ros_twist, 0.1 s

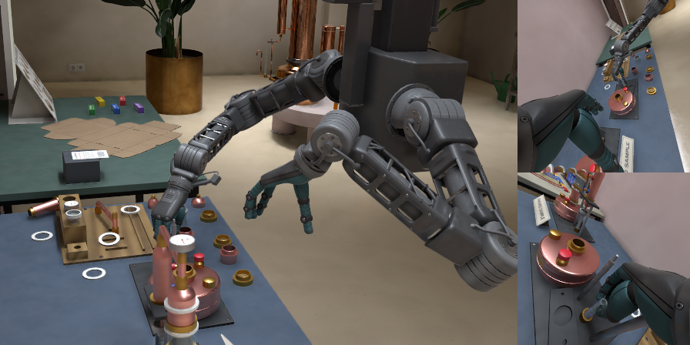R 515 -130 88, 2 2 -100, 76 65 2, 8, tips 15 36 124, 23 58 125, 6 58 125, -10 43 56. L 390 300 332, 0 0 -100, -58 82 0, 96, tips 15 12 123, 21 -106 124, 4 -106 125, -13 -107 122. Base. Camera 839 1360 851, -33 -88 -35, -94 33 5

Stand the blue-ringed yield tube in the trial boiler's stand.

right_twist: {linear: {x: 0.001, y: -0.001, z: -0.012}, angular: {x: 0.00, y: 0.00, z: 0.00}}
right_gripper: {position: 0.000}
right_thumb: {thumb_x: 0.000, thumb_y: 0.000, thumb_z: 0.000}
right_index: {index_x: 0.000, index_y: 0.000, index_z: 0.000}
right_middle: {middle_x: 0.000, middle_y: 0.000, middle_z: 0.000}
right_ring: {ring_x: 0.000, ring_y: 0.000, ring_z: 0.000}
left_twist: {linear: {x: 0.000, y: 0.000, z: 0.000}, angular: {x: 0.00, y: 0.00, z: 0.00}}
left_gripper: {position: 0.096}
left_thumb: {thumb_x: 0.000, thumb_y: 0.000, thumb_z: 0.000}
left_index: {index_x: 0.000, index_y: 0.000, index_z: 0.000}
left_middle: {middle_x: 0.000, middle_y: 0.000, middle_z: 0.000}
left_ring: {ring_x: 0.000, ring_y: 0.000, ring_z: 0.000}
cmd_vel: {linear: {x: 0.000, y: 0.000}, angular: {z: 0.00}}
